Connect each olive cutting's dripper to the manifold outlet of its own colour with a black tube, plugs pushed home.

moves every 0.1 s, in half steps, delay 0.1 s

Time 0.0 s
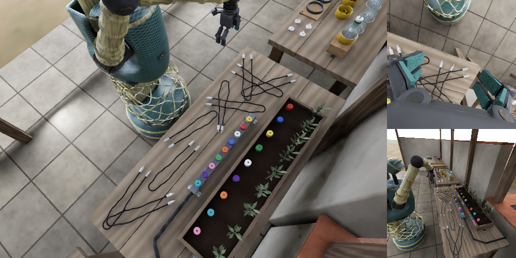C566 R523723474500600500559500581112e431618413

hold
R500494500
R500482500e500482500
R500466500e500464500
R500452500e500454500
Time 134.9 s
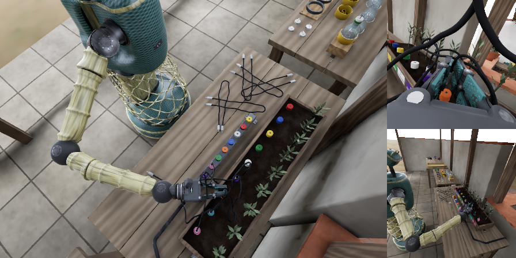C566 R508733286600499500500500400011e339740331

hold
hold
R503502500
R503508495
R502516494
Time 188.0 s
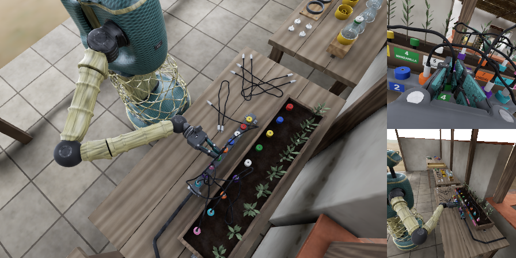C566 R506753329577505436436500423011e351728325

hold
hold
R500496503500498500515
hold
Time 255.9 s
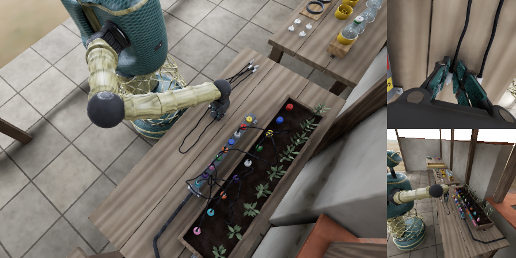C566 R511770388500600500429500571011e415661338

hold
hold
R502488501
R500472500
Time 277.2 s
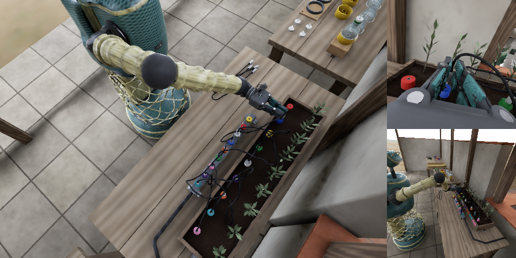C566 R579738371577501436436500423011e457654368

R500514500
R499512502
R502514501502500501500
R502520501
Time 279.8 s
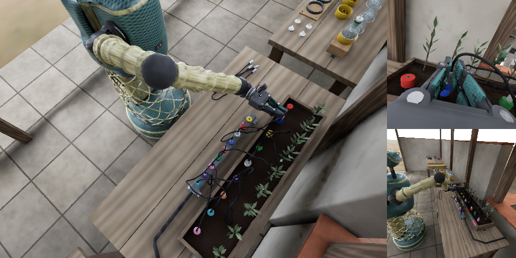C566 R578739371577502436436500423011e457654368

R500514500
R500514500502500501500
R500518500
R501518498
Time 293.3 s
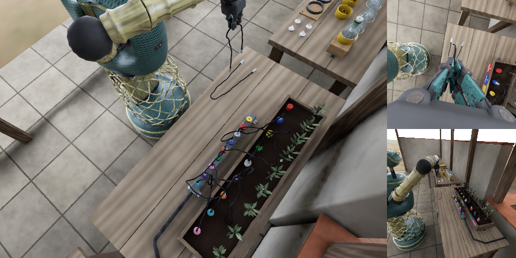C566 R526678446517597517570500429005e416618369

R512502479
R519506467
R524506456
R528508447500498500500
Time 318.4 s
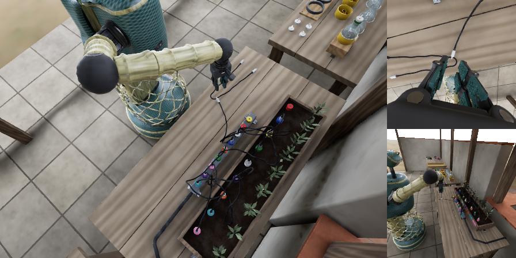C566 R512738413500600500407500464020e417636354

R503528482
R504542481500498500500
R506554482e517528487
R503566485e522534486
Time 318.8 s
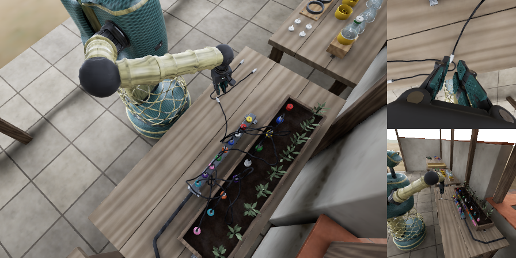C566 R513745409500600500407500463019e419640351

R501576488e525534489
R501576496e529532494
R501568498e528528495
R500554500e522522496
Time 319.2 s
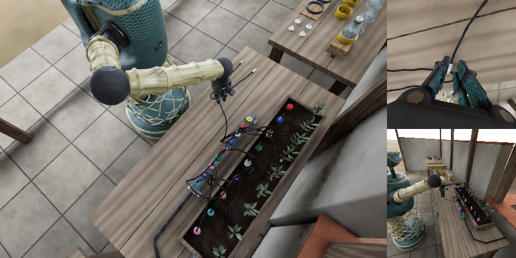C566 R513761407500600500407500463019e425647349

R500538500e516516499
R499524502e510512500
R499514502
R500506500
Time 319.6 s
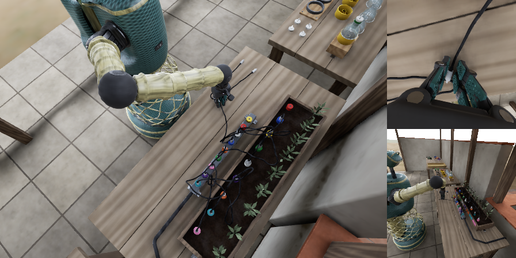C566 R513769406500600500407500463019e427650349

R500502500
hold
R500500500
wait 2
R500500500500500500481
hold
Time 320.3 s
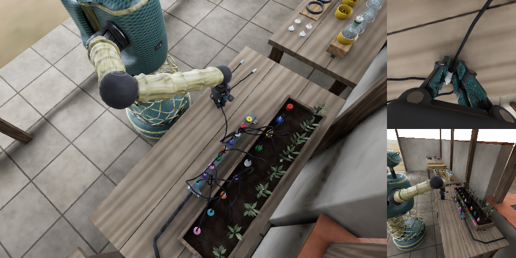C566 R513770406500600500407500463019e427650349

hold
hold
hold
hold
R502488501
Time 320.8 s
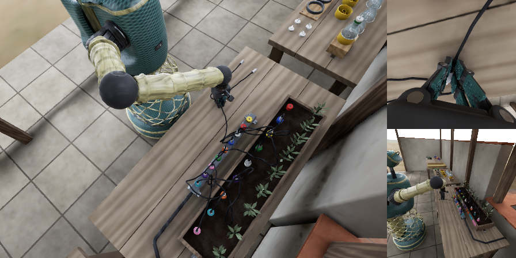C566 R513770406500600500407500463011e427650349

R502472501
R503450500499500502500
R505434496496506502500e481470509
R510428493489524505500
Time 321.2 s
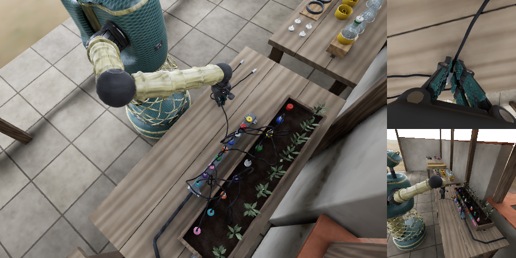C566 R513762406500600499407500464011e424646350

R515432489481542506500
R518444488474550506500
R518458488466550503500e539432580
R516468484461546496500
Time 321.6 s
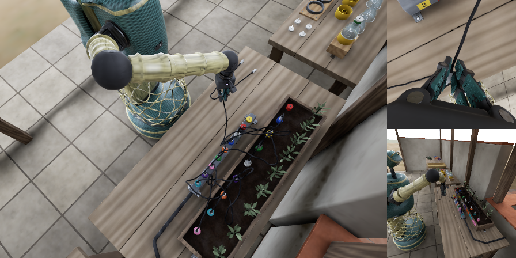C566 R516749404494599485400493495011e429631364

R519474484454538492500
R519474484449530486500
R520476485444522482500e552440626
R520480482444510479500e553450629
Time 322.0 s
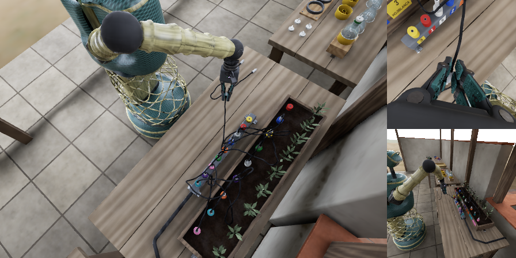C566 R520743400494589454403505522011e440617388

R521482481442500478500e552460631
R523482482443490476500e548470628
R523484485444480479500e547482623
R522486484447472484500e546494611
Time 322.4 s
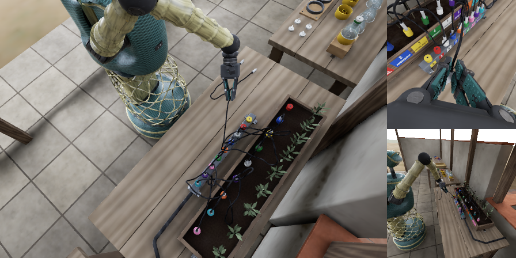C566 R525739396508562422405529514011e450611415

R523488485450466491500e542502599
R523490485452460498500e539516555
R520492485452456505500e533524509
R522496484456456510500e527530475
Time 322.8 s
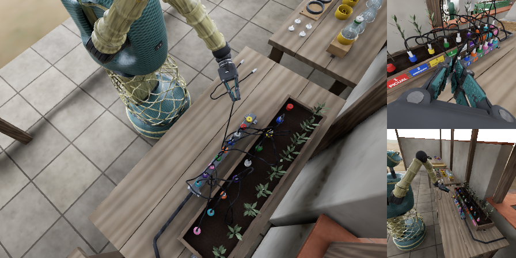C566 R530736392533530410408533477011e458613427

R524498483457456511500e527530480
R527500483457454511500e524530470
R528504481459454513500e524530480
R535516471469464509500e530532492
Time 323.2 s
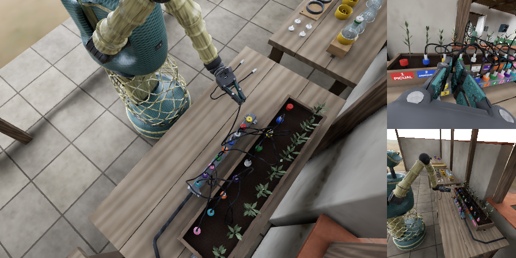C566 R536735388560506420420513441011e463619422

R542526466480476508500e533536494
R538534468489488505500e531538488
R527536473e526536484
R516530482499498502500e519526487
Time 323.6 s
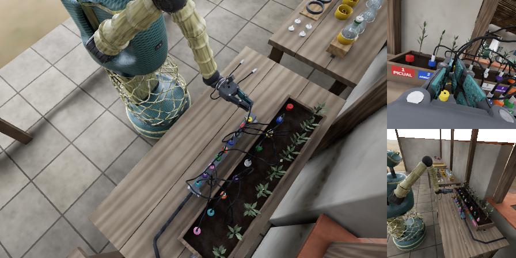C566 R544740381571499429429501429011e469627420

R510518490
R505510496
R504506498
hold
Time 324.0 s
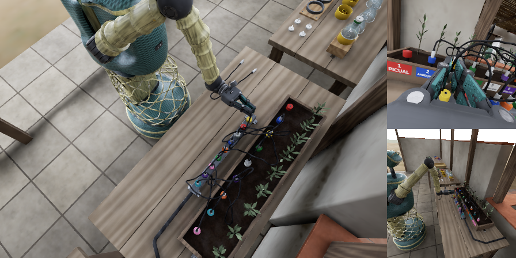C566 R546744379571499430430500429011e471630419

hold
hold
hold
hold
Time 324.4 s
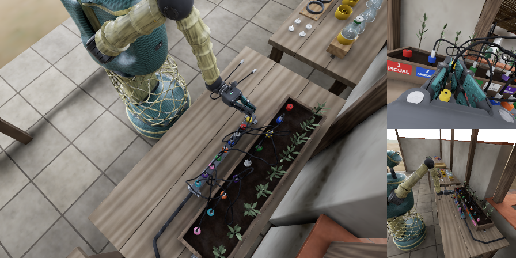C566 R546744379571499430430500429011e471630419

hold
hold
hold
hold
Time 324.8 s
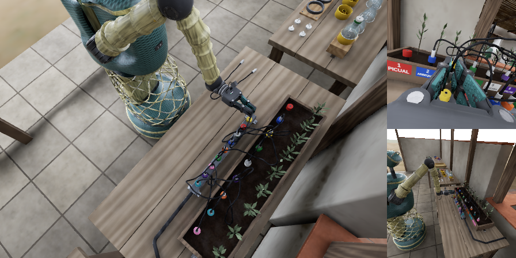C566 R546744379571499430430500429011e471630419

hold
hold
hold
hold
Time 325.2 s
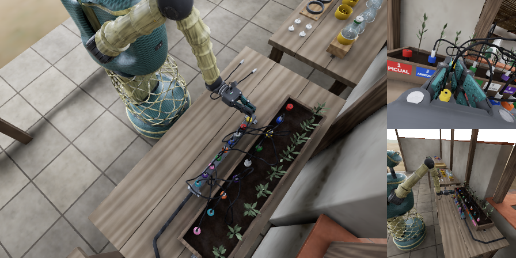C566 R546744379571499430430500429011e471630419

hold
R497504498
R496510495
R496516495
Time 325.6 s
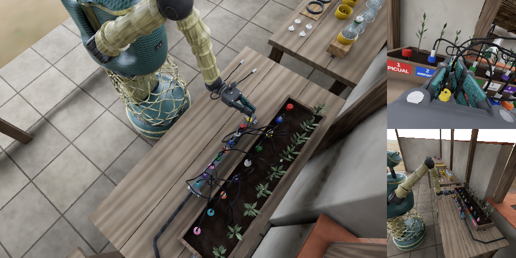C566 R546745378571499430430500429011e472631418

R497520498
R498520499
R498518499
R499516502
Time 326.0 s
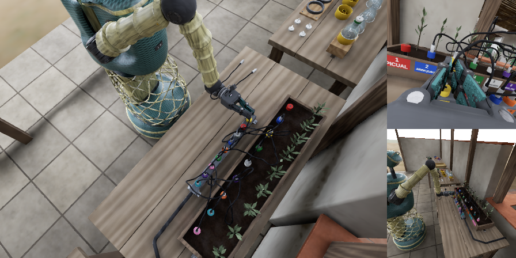C566 R545750378571499430430500429011e474634418

R499514502
R500512500502500501500e503508490
R500514500
R501516498
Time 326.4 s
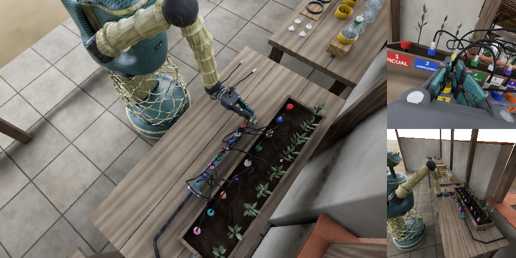C566 R545752378571499430430501429011e476636416

R501514498
R501512498502500504500
R501512498
hold
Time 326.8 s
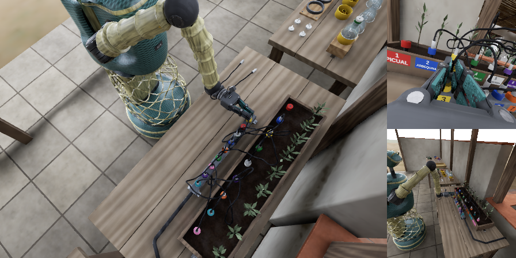C566 R545752378571499430430500429011e476636416

hold
R501522498504500505500
R502532497507500507500
R502532497507500507500
R502534497509500509500
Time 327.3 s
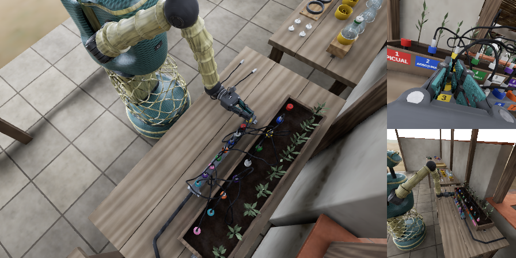C566 R545753378571500430430500429011e476637416

hold
hold
R501520498502500504500
R500510500502500501500
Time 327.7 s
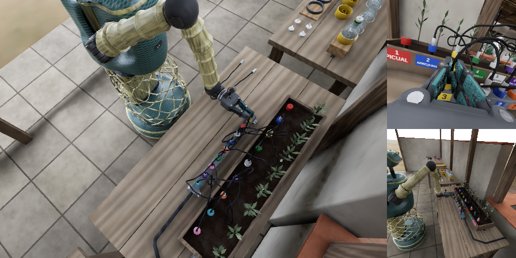C566 R545754378571501430430500429011e477637416

R500500500500500500500e498498496
R499494502498500499500
R499492502
hold
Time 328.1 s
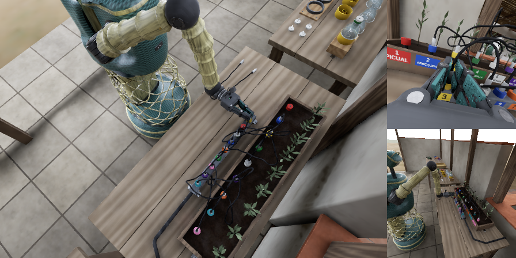C566 R545754378571500430430500429011e476637416

hold
R499492502498500496515
hold
R499492502
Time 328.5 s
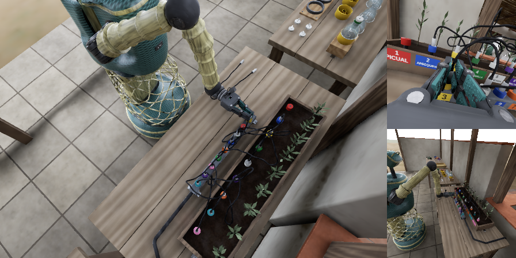C566 R545753378571499430430501429025e476637416

hold
R496504502
R491502509
R479498522
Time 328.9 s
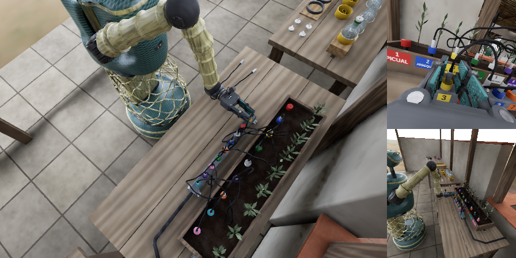C566 R544753379571499430430501429026e476637417

R466498534
R453492555502502501500e494484523
R444478578502506501500e488472531
R452470584509520504500e478462531
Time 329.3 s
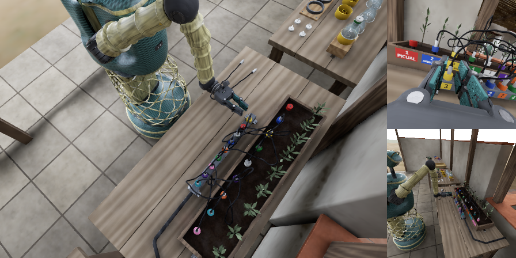C566 R535751390570500429429501430026e475633422

R474472575521542508500e467464488
R491480560535552513500e459470454
R499486549547550517500e455474439
R502488548553544516500e456482431
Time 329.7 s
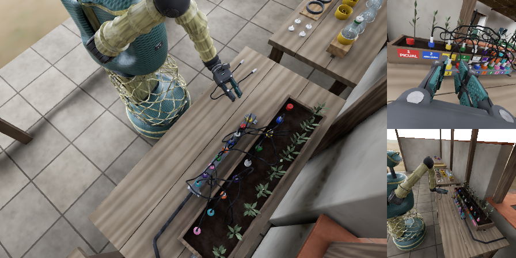C566 R531746404542524413410507458026e467626416

R504490552558538512500e455492421
R507492552563536505500e460504415
R510494554564534499500e464516413
R513496561561536494500e475526421
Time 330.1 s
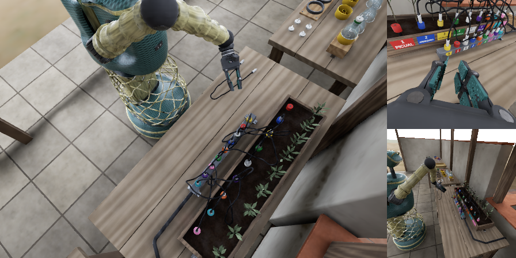C566 R532744416518563425402514489026e459626399

R514496567557540489500e488532435
R520498576553544488500e501534454
R521502584547548492500e517538476
R525506592541550498500e531544491
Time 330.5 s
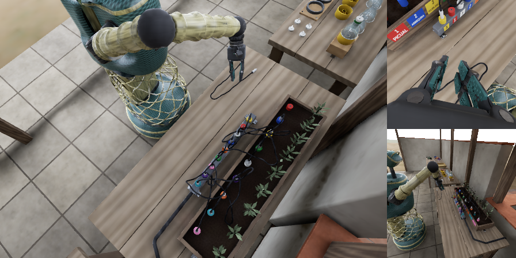C566 R535744432503587450406518527026e459633389

R528510599540550502500e540550496
R530520603543544501500e539556491
R533528605547536497500e534560480
R532536599544526490500e528560478
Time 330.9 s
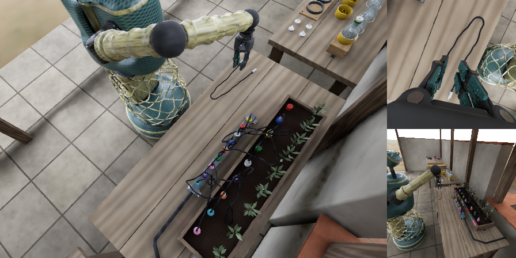C566 R541748454491598480420505559026e467644388

R530542585535516486500e523552482
R522544565524506487500
R516544543514500490500
R510538524
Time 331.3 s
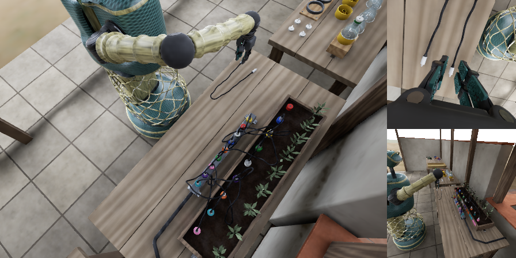C566 R546757469498600499424499565026e473653387

R506524509502498497500
R500514503
hold
R500502500
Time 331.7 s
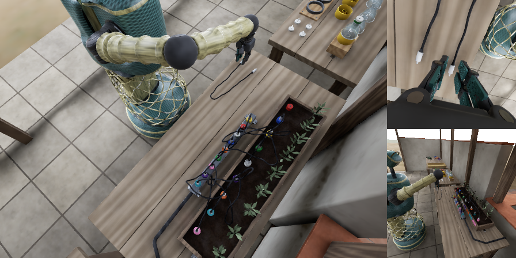C566 R547761470499600500423500564026e474655388

hold
hold
R497506500
R496512502
R496520502e504512498
